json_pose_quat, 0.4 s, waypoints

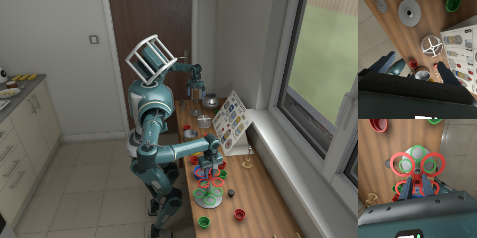R 298 -446 167, 0 1 -100, -97 -23 0, 25. L 349 303 233, 0 1 -100, 77 -64 -1, 110. Base. Camera 80 -1322 1057, 7 85 -53, 99 -10 -3
{"right": {"position": [0.298, -0.446, 0.167], "rotation": [0.002, -0.785, 0.620, 0.004], "gripper": 0.025}, "left": {"position": [0.349, 0.303, 0.233], "rotation": [0.003, -0.905, -0.426, -0.001], "gripper": 0.110}, "base": [0.000, 0.000, 0.000]}

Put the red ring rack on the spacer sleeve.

{"right": {"position": [0.298, -0.446, 0.160], "rotation": [-0.003, -0.787, 0.617, 0.002], "gripper": 0.019}, "left": {"rotation": [0.005, -0.905, -0.426, -0.002]}}
